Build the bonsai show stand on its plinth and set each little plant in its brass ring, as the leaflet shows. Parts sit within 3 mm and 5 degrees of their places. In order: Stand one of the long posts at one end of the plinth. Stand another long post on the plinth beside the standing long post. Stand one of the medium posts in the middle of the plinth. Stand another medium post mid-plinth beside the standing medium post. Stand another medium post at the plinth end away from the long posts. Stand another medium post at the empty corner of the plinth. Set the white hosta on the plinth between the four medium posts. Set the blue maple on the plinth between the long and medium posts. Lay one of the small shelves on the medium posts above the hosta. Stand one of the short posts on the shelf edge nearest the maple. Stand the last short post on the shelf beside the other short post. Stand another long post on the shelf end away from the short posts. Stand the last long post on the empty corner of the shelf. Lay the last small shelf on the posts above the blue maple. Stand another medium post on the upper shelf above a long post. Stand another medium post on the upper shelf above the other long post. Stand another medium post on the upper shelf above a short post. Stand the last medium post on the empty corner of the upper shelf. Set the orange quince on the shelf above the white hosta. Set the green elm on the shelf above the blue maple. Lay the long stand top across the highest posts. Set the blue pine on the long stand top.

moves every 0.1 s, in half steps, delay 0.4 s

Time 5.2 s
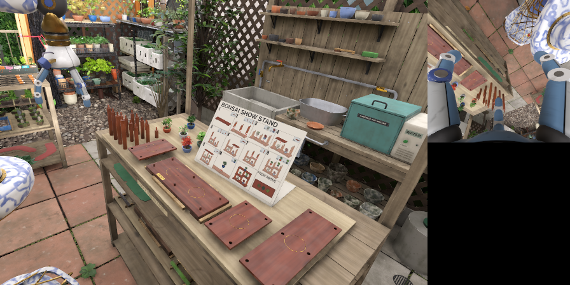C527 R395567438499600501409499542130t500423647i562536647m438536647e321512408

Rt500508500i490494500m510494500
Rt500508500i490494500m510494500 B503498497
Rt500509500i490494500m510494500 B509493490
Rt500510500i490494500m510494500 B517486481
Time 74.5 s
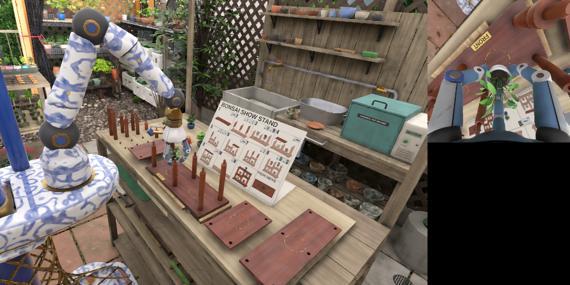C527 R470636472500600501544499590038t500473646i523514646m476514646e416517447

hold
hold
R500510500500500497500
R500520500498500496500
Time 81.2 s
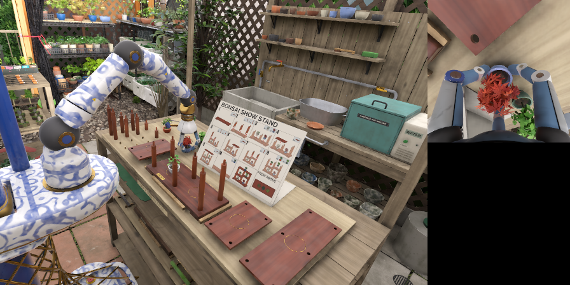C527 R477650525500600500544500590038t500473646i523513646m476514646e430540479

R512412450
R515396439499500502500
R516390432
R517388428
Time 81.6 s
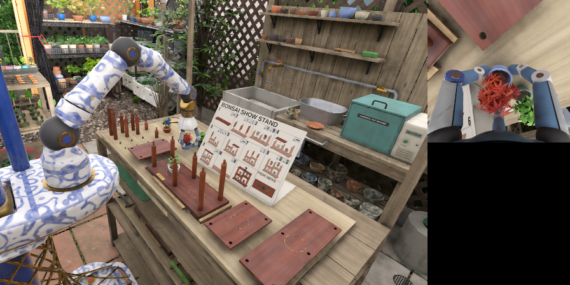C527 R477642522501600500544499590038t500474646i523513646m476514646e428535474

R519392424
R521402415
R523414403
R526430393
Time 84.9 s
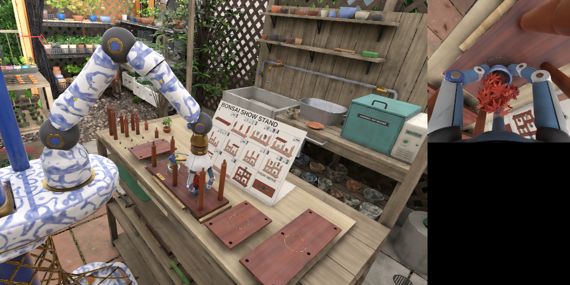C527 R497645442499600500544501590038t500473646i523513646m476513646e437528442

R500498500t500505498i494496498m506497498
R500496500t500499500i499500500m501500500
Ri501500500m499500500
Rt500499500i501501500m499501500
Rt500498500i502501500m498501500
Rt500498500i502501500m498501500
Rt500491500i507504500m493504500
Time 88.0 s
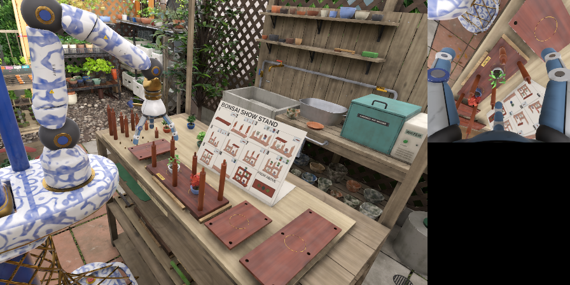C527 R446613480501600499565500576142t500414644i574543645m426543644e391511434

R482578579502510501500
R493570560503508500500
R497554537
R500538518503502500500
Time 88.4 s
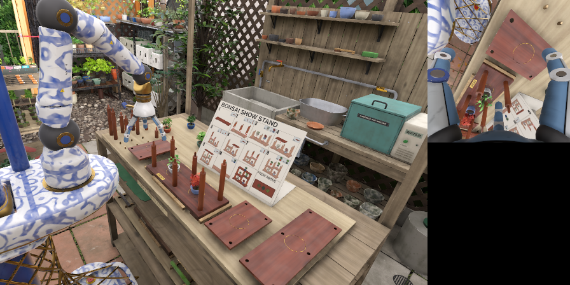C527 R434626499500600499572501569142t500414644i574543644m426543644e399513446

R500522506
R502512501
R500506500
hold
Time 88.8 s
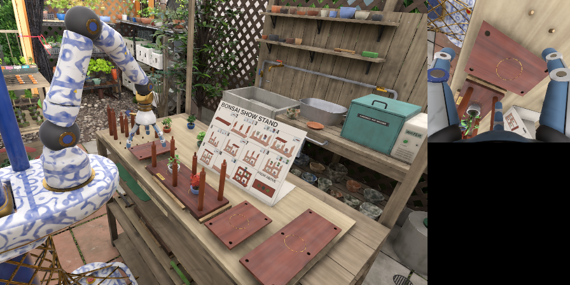C527 R433637507500600499575500566142t500414644i574543644m426543644e407517457

hold
hold
R500508500
R500516500
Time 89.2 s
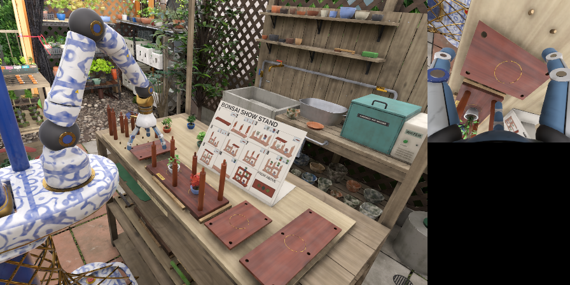C527 R434639508500600500575500566142t500414644i574543644m426543644e408518458

R500526500
R500530500t500506502i499499501m502499501
R498532499t500511502i494497502m506497502
R498528499t500514502i491495502m509495502
R500518500t500508501i492495502m508495502
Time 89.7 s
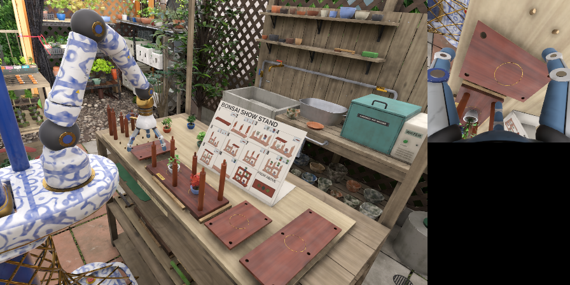C527 R434642508500600500575500566142t500414644i574543644m426543644e409519460

R500508500i491494501m510494501
Rt500499501i494497502m506497502
R500502500t500510503i482491504m517491504
R500502500t500521504i470484504m529485504
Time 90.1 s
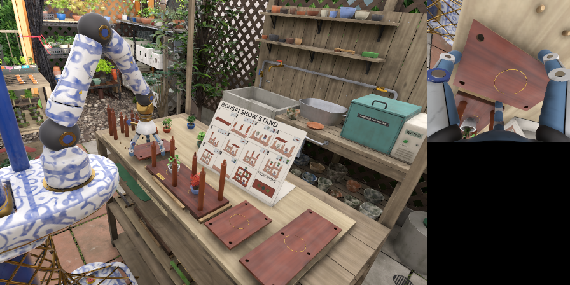C527 R433648507500600500575500566137t500426646i567539646m433539646e411521463

Rt500524503i466482503m534482503
Rt500523503
Rm534484503
R502500501i466485503
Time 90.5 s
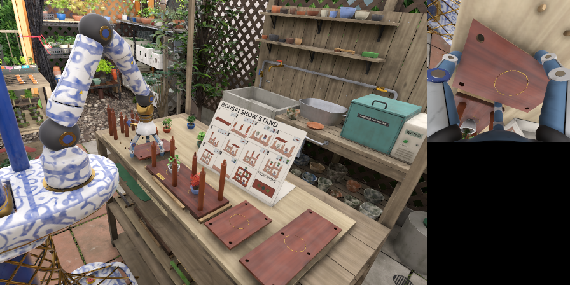C527 R433648508500600500575500566133t500427648i565537647m435536647e411521463

R502492501
R502476501500502500500
R500448500500506500500t500517502i464486502m535486502
R500420500500512500500
R503398500500518500500
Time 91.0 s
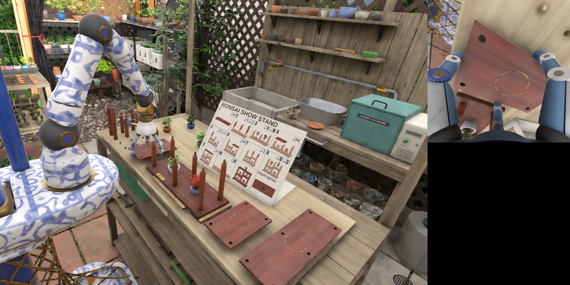C527 R433648507500600500575500566129t500430648i565534647m435534647e411521463

R507384498500524500500
R511378494500530500500i464487502m536487502
R518382492500538500500
R535404488500550500500
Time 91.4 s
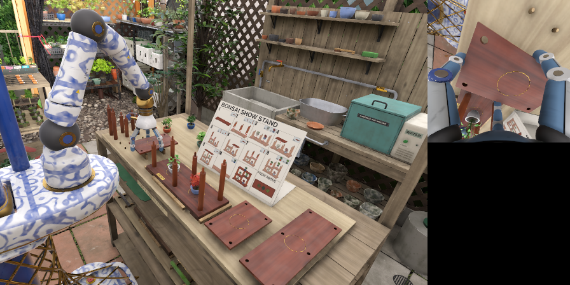C527 R433636508500600500579500562127t500432649i565534647m435534647e405516454

R551430481500560500500i463487502m537488502
R568466474500566500500
R576496470500568500500
R580516469500568500500t500515501i463488502
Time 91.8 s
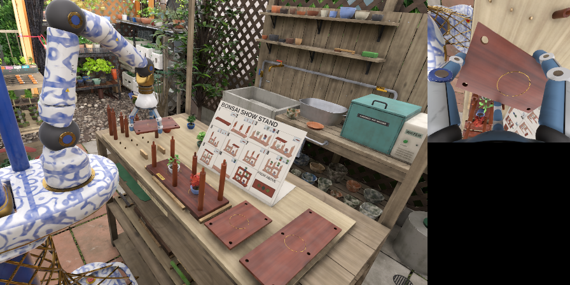C527 R436611506500600500591500541127t500432649i565535647m435534647e397513444

R580520469498568499500
R581522467498566499500
R580526466500566497500
R578526467500564497500
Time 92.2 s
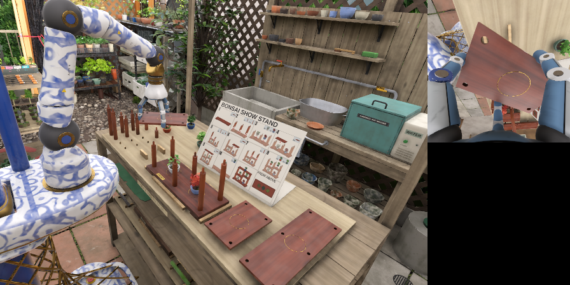C527 R450606501499600500600501495127t500432649i565535647m435535647e401513445

R570524471500558497500t500513501i462488502m538488502
R555520479501544498500
R537514485501530498500
R519508490498514499500
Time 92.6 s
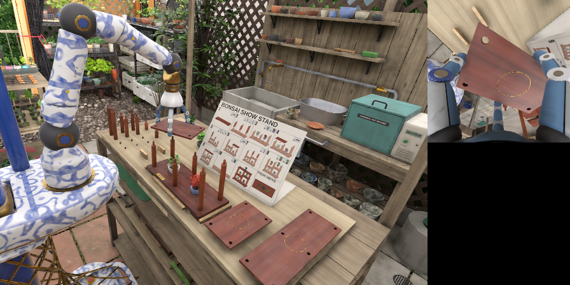C527 R465611495499600500588501453127t500433649i565535647m435535647e408515449

R507506495
R500504500t500512502i462489502m539489502
R500502500501500498500
hold
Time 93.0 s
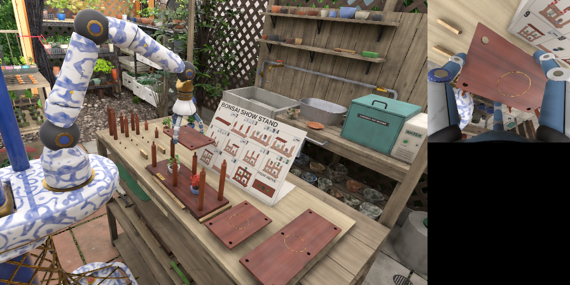C527 R478615490499600500567501426127t500432649i565535647m435535647e415519452

Ri461489502m539489502
Rt500511501
Ri461490502
R498498499
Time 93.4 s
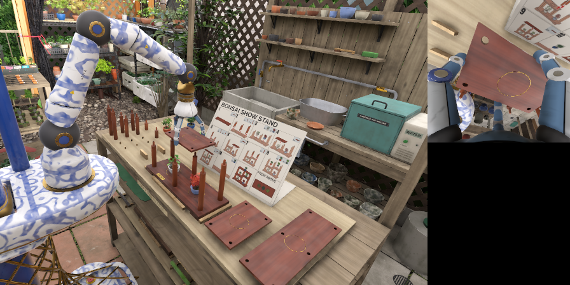C527 R478616490500600500566500425127t500432649i565535647m435535647e415519453

R492498493t500510501m540490502
R483498486
R470498474i460489502
R459500465
R453498459t500509501i460490502
R453498459499500502500
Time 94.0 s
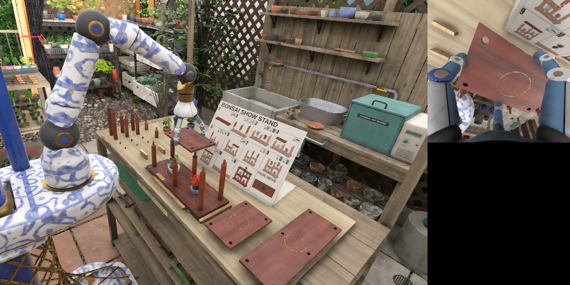C527 R477616489500600501566500425128t500433649i565536647m435536647e414518451

R462502467
R474506481t500508501m541490502
R487508491
R495506496
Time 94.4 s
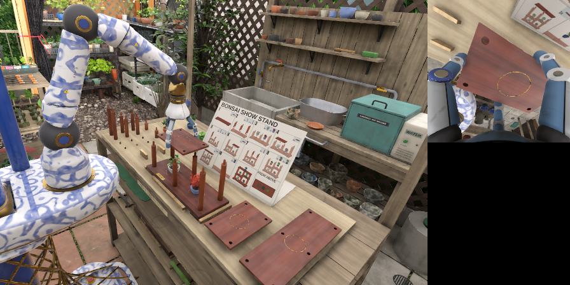C527 R469616482500600501566500425128t500433649i565536647m435536647e406514445

Ri459490502
R500500500t500507501
R500500500
hold
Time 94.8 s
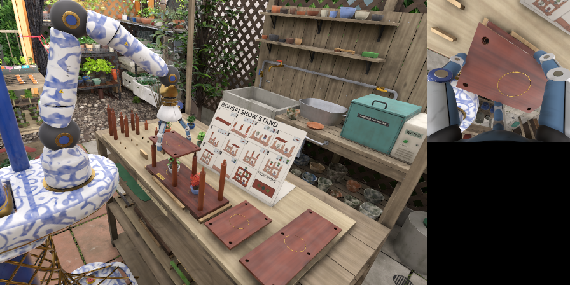C527 R464618478500600500566500425128t500433649i565536647m435536647e404513443

hold
R500504500t500506501m542491502
R498508499i458491501
R500510497
R501510498m542491501
R500510500
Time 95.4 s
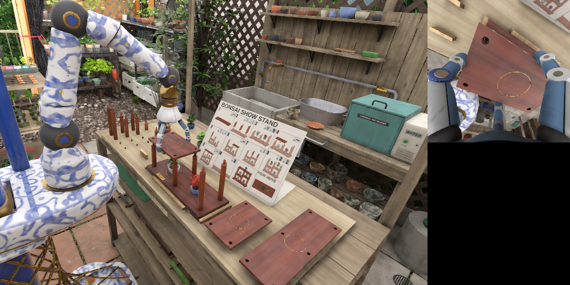C527 R464618478500600500566500425128t500433649i565536647m435536647e404513443

R500510500
R500510500
R500512500
R500512500
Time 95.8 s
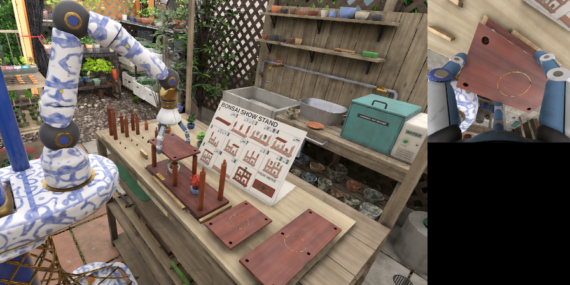C527 R464620478499600500566500425128t500432649i565536647m435536647e405514444

R500510500
R500506500
hold
R500498500
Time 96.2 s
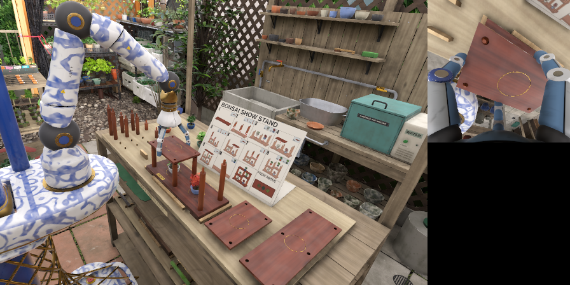C527 R464623478500600500566500425128t500432649i565536647m435536647e406514445

hold
hold
hold
R500500500
hold
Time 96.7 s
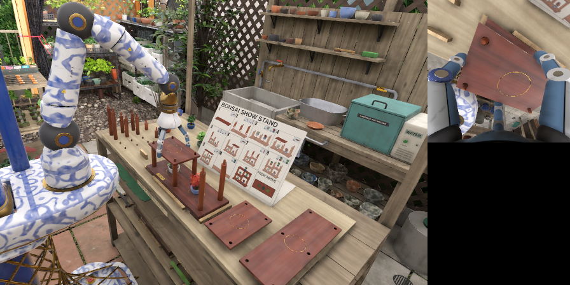C527 R464624478499600500566501425128t500432649i565536647m435536647e407514445

Rt500504500i470491503m530491503
R500496500t500501500i491498502m508498502
R500494500t500499500i500501500m499500500
Ri501501500m499501500
Rt500498500i501501500m499501500
Rt500498501i501501501m499502501
Rt500491500i505504500m496504500
Rt500487497i508506497m492506497
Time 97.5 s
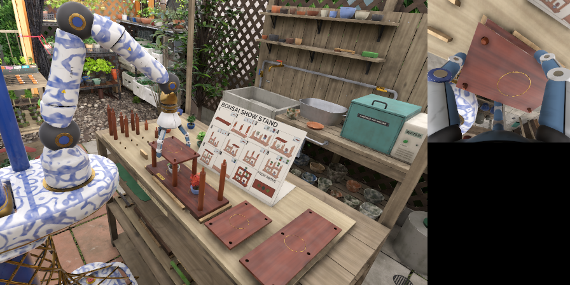C527 R464623478499600500566500425131t500431649i566537647m433536647e406514445

Rt500488496i506504497m495504497
Rt500492496i503502498
hold
hold
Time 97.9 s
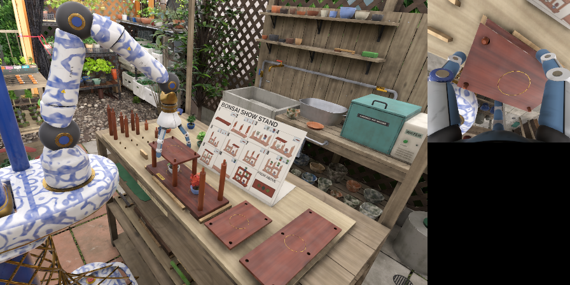C527 R464623478500600500566500425142t500425649i571540647m429540647e406514445

R500490500
R500480500t500507502i496498502m502499501
R499472502t500513502i492496502m506497502
R496468505t500515501i489494501m509495502
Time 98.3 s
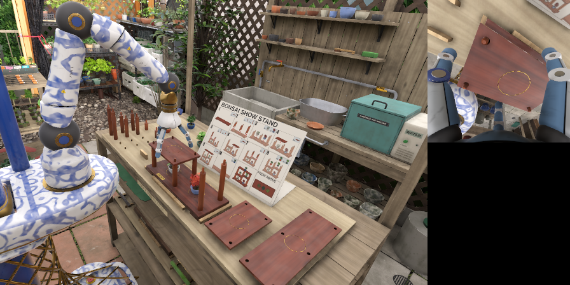C527 R464623478500600500566500425142t500415645i575543645m426542644e406514445

R493472518t500511500i490495500m508495501
R487478534t500507500i490494500m510494501
R479486555t500504500i489494500m511494500
R471490573t500503500i489493500m511494500
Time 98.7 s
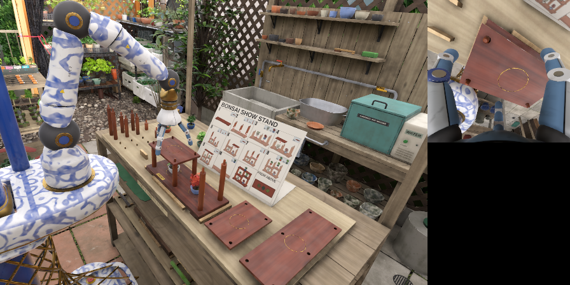C527 R464619478500600500566500425142t500424647i569540646m429541646e404513443

R464490588t500503500i489494500m510494500
R462490596t500505500i489494500m511494500
R459492602503500500500t500507500i489494500m511494500
R458496604t500508500i489494500m511494500
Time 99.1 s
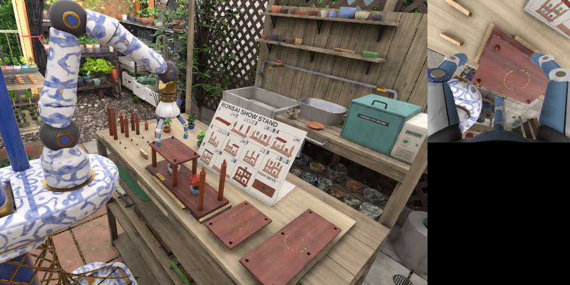C527 R460615487500600500566500425116t500434647i556532646m442533647e403514445

R458500604t500509500i490494500m511494500
R458508604t500509500i490494500m510494500
R459522599t500509500i490494500m510494500
R460534598t500509500i490494500m510494500
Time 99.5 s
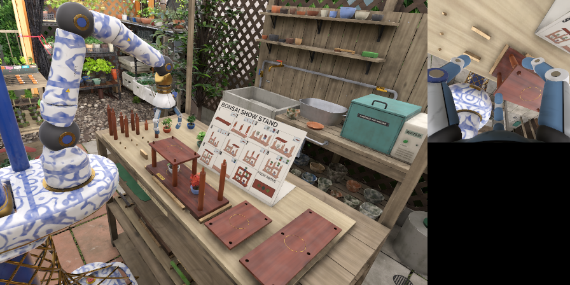C527 R452613507500600500566500425093t500440647i543525646m454526646e404516453

R463546595t500511500i490494500m510494500
R464550591t500512500i496498500m510494500
R466552585t500512500i496498500m504498500
R470550574t500512500m504498500
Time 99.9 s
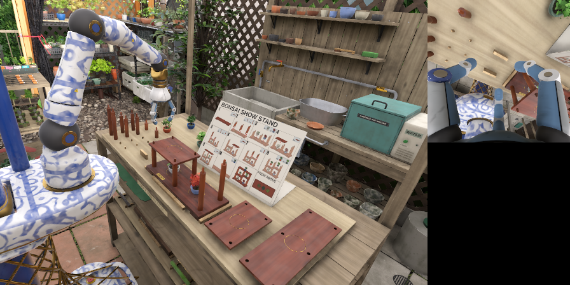C527 R443616528500600500566500425067t500451647i532518646m466520647e407521466

R477544560t500502499i496498499m504498499
R482536545t500508497i487492495m513492495
R489528528t500504500i499499500m501500500
R495522515501500498500t500506499i495497498m505497498
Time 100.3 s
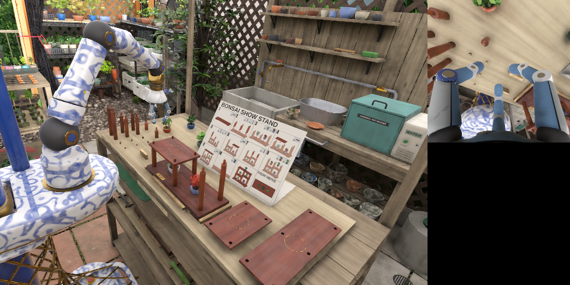C527 R436626546499600499566500425045t500465647i525515646m475514647e408530480

R500516503t500512497i489494495m511494495
R500510500t500500501i504503502m496502502
hold
R500502500
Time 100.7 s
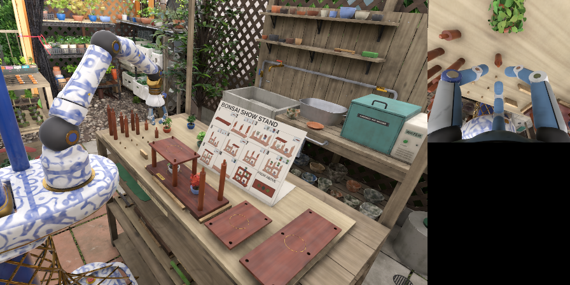C527 R432633555499600500566500425030t500473646i518510645m482511645e408535487

Rt500498501
hold
Rt500502500i499499500m501500500
R500510500t500504499i496497498m505497498
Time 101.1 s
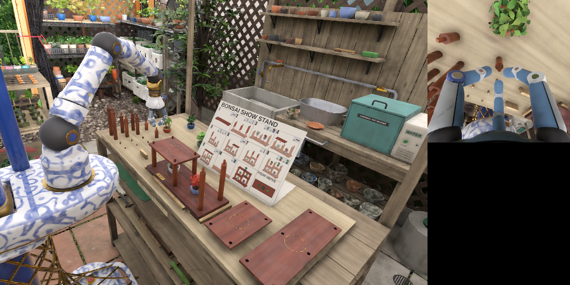C527 R432635555500600500566500425032t500474646i520512646m480511646e408536487

R502520501t500502500i498498500m502499500
R502532501t500503499i496498499m504498499
R502536501t500507498i492495497m508495497
R500536500t500504500i497498500m503498500
R500532500t500505501i498499501m502499501
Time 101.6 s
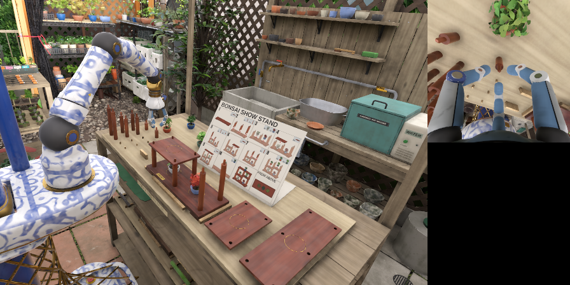C527 R432637555500600500566500425031t500476646i520512646m480512646e409537488

R500522500t500502501i500500502m501500502
R500512500t500504501i498499501m503499501
R500504500t500504500i496498500m503498500
Rt500505498i494496497m506496497
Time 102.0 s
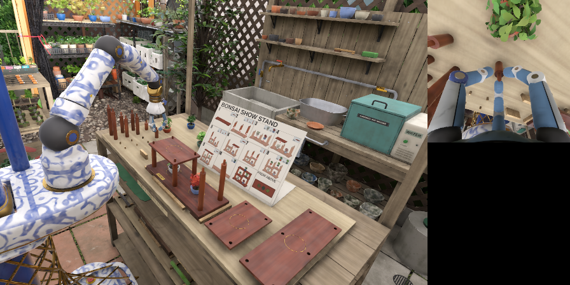C527 R432644556500600500566500425020t500481646i515509645m485509645e410540490

Rt500510494i486492492m514492491
Rt500513493i483490489m518490489
R500498500t500512494i485491491m516491491
R500488500t500513493i482490489m518490489
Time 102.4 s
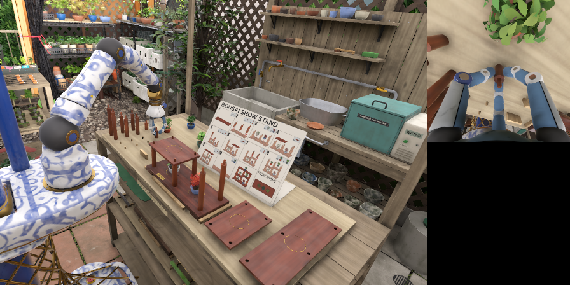C527 R432647556500600500566500425016t500485647i515509647m486508647e410540491

R500478497t500514492i481490488m519490488
R502466491
R509454481500498500500i481489488
R516436463
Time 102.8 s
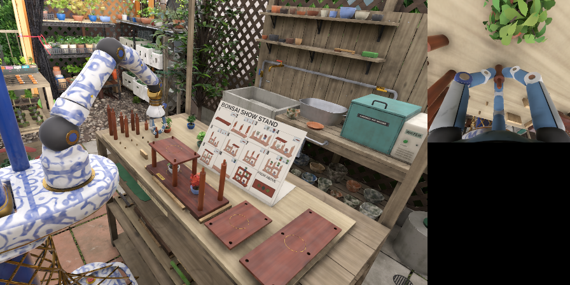C527 R432646556500600500566500425013t500486646i513507646m488507646e410540491

R521420445500498500500
R528406431
R530402426499496502500
R532406417
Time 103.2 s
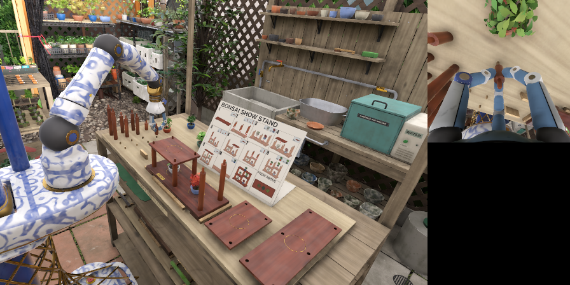C527 R433638553500600500567500425013t500486645i513508646m488507646e409534485

R536416409497496500500
R541426401497496500500
R543440395497496500500
R544456388499496502500
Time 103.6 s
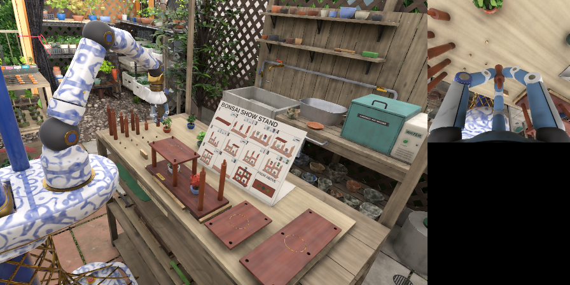C527 R439619539500600501568501427013t500486645i513508646m488507646e407522469

R547470382499496502500
R548482380497496500500
R549492379497496500500
R549498379497496500500
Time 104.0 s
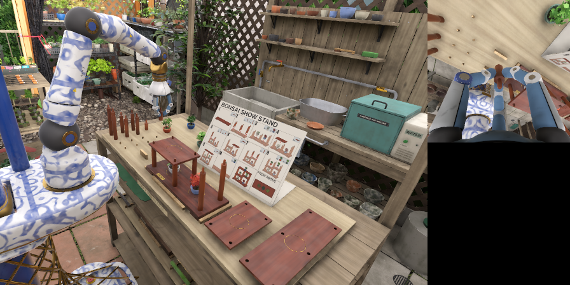C527 R447605518500600501570501429013t500486645i513508646m488507646e403515453

R548498377
R549494379497496500500
R549492379
R548492380497496500500
